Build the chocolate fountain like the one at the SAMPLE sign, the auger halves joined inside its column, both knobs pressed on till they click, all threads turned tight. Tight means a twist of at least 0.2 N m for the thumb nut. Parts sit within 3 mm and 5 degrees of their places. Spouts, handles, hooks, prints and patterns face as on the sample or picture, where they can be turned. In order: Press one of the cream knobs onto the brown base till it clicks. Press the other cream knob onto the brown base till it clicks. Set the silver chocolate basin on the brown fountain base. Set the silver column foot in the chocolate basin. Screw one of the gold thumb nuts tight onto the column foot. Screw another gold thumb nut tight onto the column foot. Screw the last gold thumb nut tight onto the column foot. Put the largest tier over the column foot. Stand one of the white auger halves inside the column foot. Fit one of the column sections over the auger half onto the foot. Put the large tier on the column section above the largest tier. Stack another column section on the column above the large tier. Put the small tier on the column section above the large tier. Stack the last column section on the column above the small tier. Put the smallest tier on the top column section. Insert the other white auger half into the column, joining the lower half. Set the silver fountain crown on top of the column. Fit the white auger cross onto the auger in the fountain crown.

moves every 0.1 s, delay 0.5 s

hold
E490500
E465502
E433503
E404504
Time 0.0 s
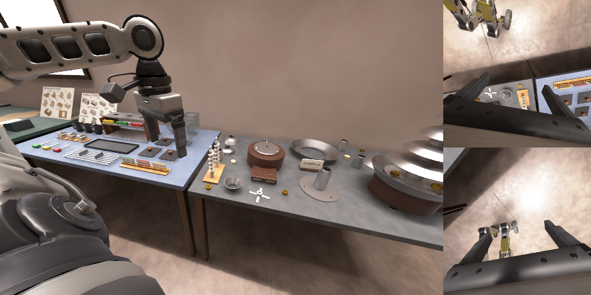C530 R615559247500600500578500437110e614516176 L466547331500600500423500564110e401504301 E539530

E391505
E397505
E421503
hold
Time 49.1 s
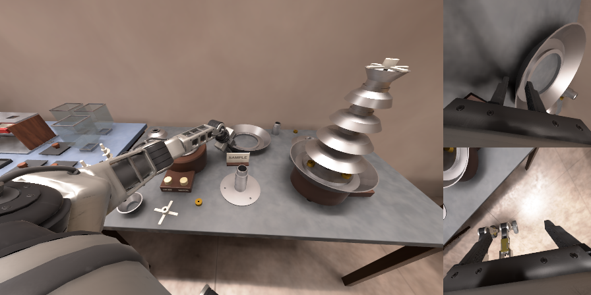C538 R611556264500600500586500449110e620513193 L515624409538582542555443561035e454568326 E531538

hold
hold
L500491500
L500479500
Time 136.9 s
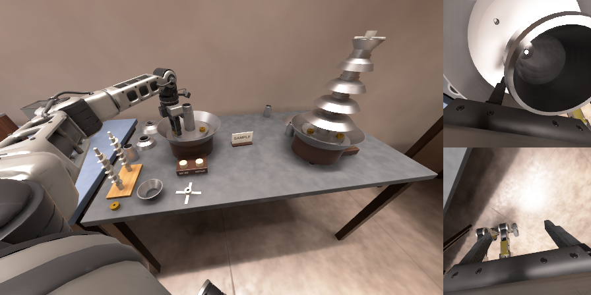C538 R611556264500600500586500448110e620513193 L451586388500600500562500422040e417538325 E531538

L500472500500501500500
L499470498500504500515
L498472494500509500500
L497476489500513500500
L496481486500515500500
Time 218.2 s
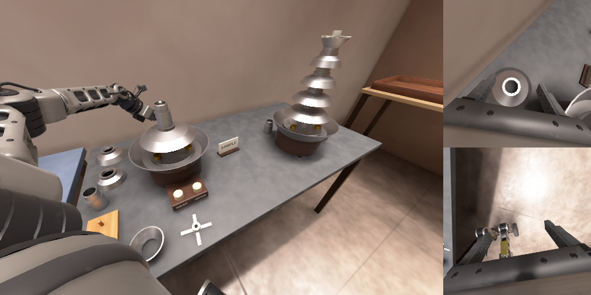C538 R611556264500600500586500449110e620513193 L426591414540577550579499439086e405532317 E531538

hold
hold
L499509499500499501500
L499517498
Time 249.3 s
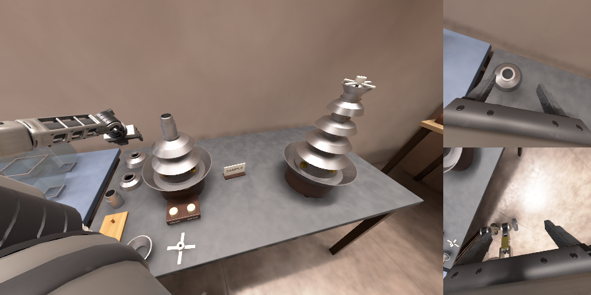C538 R611556264500600500586500449110e620513193 L387608399479577560595501533085e391536300 E531538

hold
hold
hold
hold
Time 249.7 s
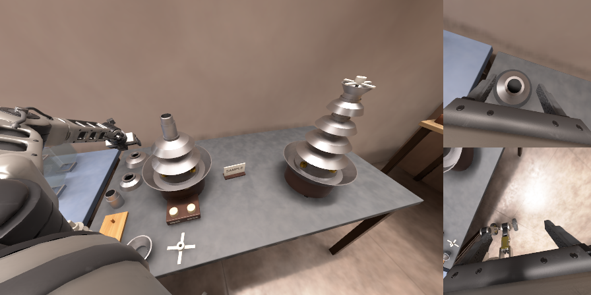C538 R611556264500600500586500449110e620513193 L378622407478577561594501533085e402541313 E531538

hold
hold
L501501500
hold
hold
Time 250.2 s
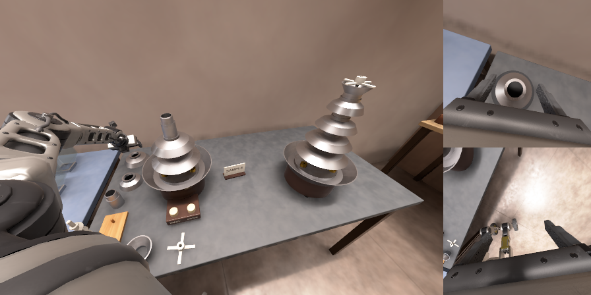C538 R611556264500600500586500448110e620513193 L378623408478576561594501533085e404542315 E531538

hold
L501509500
L501517500
L501518501
L500516500500501499500
L500513500
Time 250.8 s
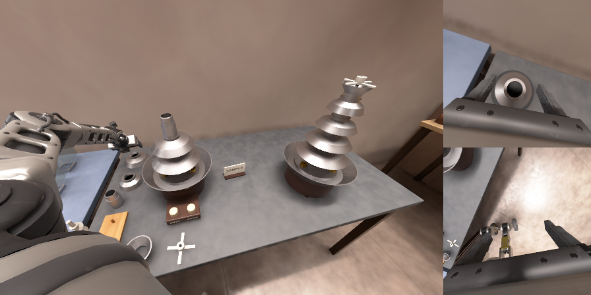C538 R611556264500600500586500448110e620513193 L378623408478577561594501533085e404542315 E531538

L500510500
hold
hold
hold
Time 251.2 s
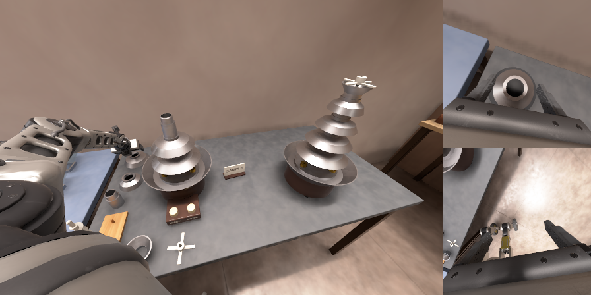C538 R611556264500600500586500449110e620513193 L379630408479577561595500533085e407549317 E531538

L500500500500500500460
L500501500500500500460
L500500500500500500460
L500500500500500500490
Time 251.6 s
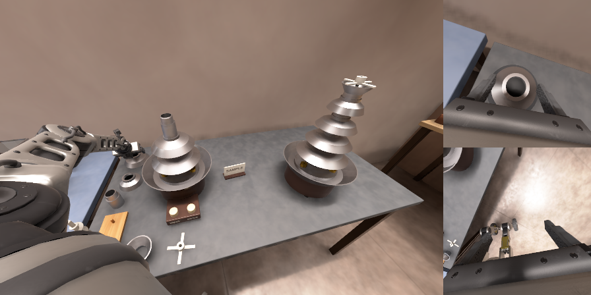C538 R611556264500600500586500448110e620513193 L379633408479577561595500532085e409551317 E531538

L500500500500500500490
L500500500500500500490
hold
hold
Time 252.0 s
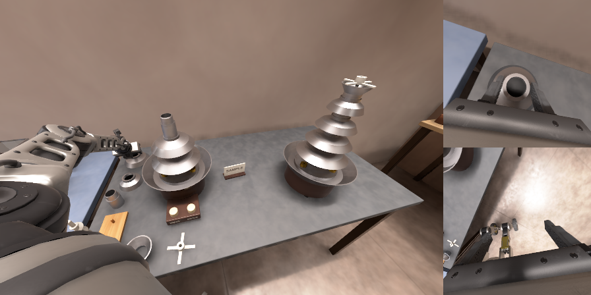C538 R611556264500600500586500448110e620513193 L379633408479577561595500532055e409551317 E531538

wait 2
L500489501
L501477500
L503467498500499500500
L506463495500498500500
L510459493500498500500
L514455493501498500500
L517453492501498500500
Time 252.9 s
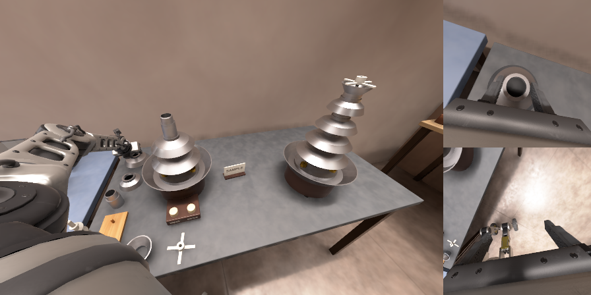C538 R611556264500600500586500448110e620513193 L379628408479577561595500532055e406546316 E531538

L519452491500498500500
L521453491500498500500
L522454490500498500500
L524455489500498500500
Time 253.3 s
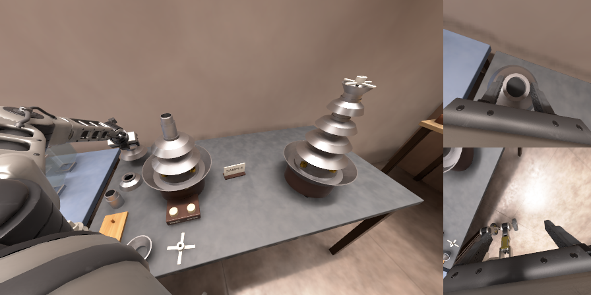C538 R611556264500600500586500448110e620513193 L383611405477577560594500535055e396536307 E531538

L525457489500498500500
L526458488500498500500
L528458487500498500500
L529459486500498500500
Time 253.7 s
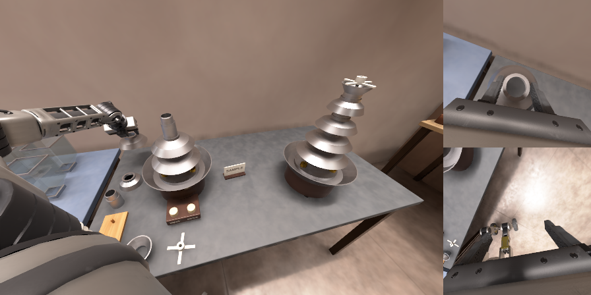C538 R611556264500600500586500448110e620513193 L391592401475577560592500538055e390535299 E531538

L531461486500498500500
L532462485499498500500
L533463484499498500500
L534465483500498500500
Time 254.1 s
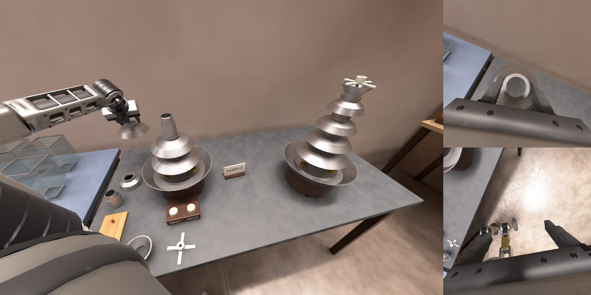C538 R611556264500600500586500448110e620513193 L402573396473576559591500542055e389535297 E531538

L535467482500497500500
L536469480499497500500
L538470479499498500500
L539474477499498500500e518482518
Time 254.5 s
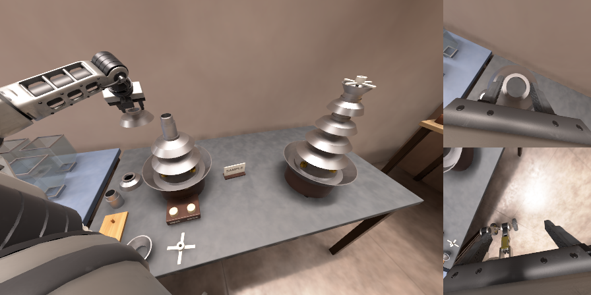C538 R611556264500600500586500448110e620513193 L415556389471576558589500545055e391533301 E531538

L540478475499497499500e519481518
L539486475499497499500e518478514
L537498475499497500500e516474509
L529506478500497500500e512476504
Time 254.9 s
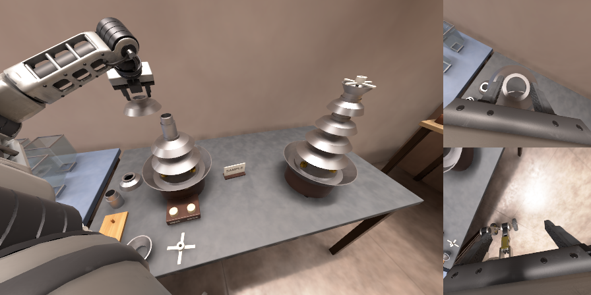C538 R611556264500600500586500448110e620513193 L430542380468576557587500550055e397528308 E531538

L518515485500497500500
L509517493
L503510498499499500500
hold
